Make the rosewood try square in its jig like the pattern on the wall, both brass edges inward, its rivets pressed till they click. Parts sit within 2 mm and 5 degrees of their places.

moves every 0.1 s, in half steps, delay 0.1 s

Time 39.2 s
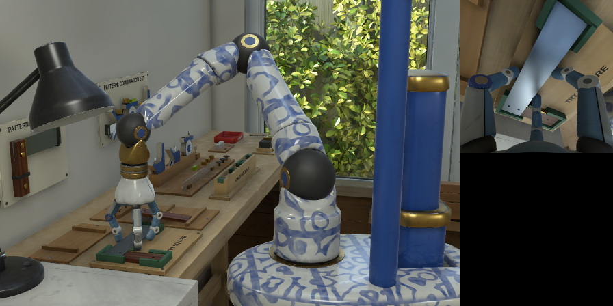C513 R446628589498600503595503470060t500459647i531519646m469519645e511527620

Ri511505501m488506502
R500504500i508504500m488506502
Rm488506502
Rm488505501
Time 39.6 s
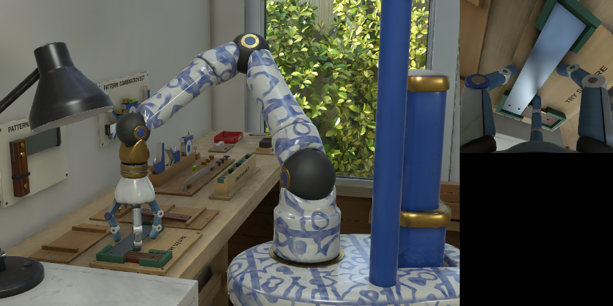C513 R446627589498600503595503470074t500455647i541523647m464522646e511527620

R500500500i498499500
R499492499i496498500m490505501
R500484497
R500476497m496501501
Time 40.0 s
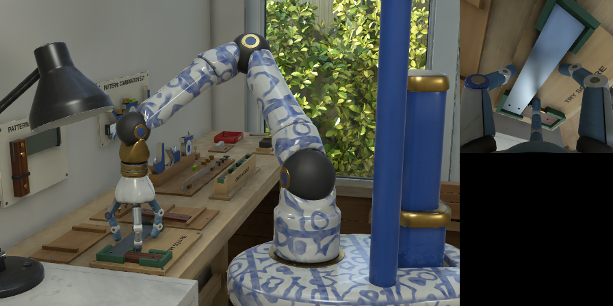C513 R446627589498600503595503470080t500455647i542524647m456526647e512527620

R500480500m499499500
Rm502497500
R500498500m508496500
Rm508496500
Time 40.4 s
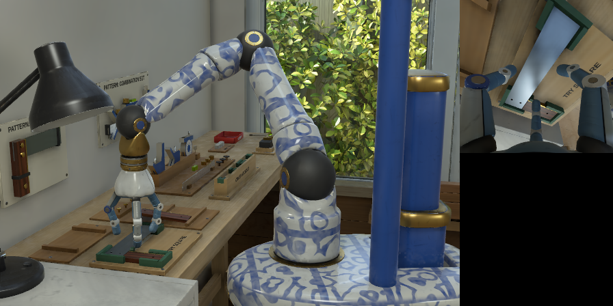C513 R446623589497600504595503470081t500455647i540523647m453527647e513525619

hold
R501492501500502503500t500505499i496498500m502499499
R501480504500504506500m505497499
R503470513501516510500t500505500i496498500
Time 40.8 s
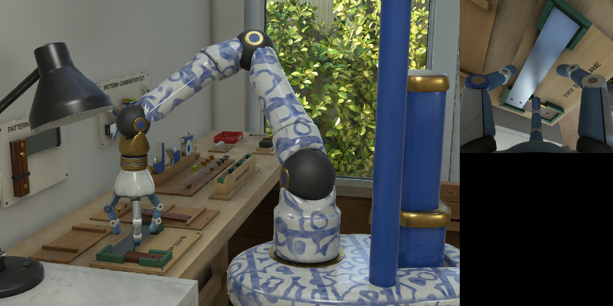C513 R446623589497600504595504469075t500456647i539523647m460523647e514525619

R506468524500532518500t500505500i496497500m504498500
R509470535500548524500t500504500i496497500m504498500
R513472545496560525500i495497500m504498500
R512478553493566522500t500502500m504498500
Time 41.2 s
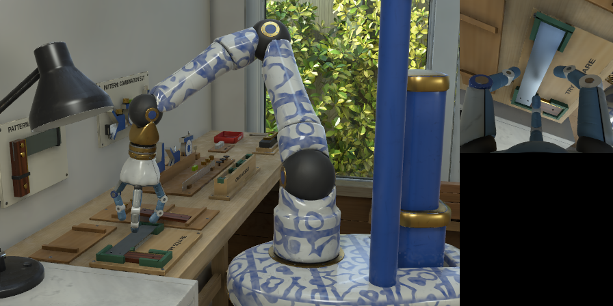C513 R447617593486599506586515451063t500462647i535520647m464520646e524518615

R512484556492570521500t500503499i496498499m504498499
R512490556489572518500t500510498i489494497m511494497
R512492556488572513500t500501500i498499500m502499500
R512494559487572512500t500498501i502501501m499500501
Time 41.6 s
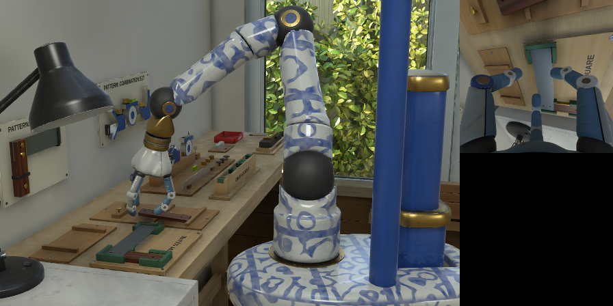C513 R449613604475596509549521415052t500466646i529517646m470518646e535512606

R511498557484572512500m496502502
R512500559482570513500
R512502559481570514500
R512506559479568516500t500499500i501501500
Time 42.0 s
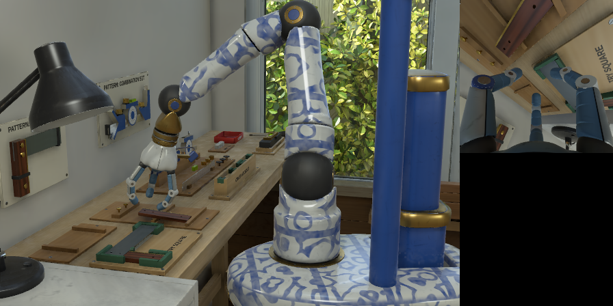C513 R451612617472595512498512401054t500465647i530517647m469518647e537509602

R512510559478566517500
R513514558476560518500
R511516549479548519500
R509518537482534516500
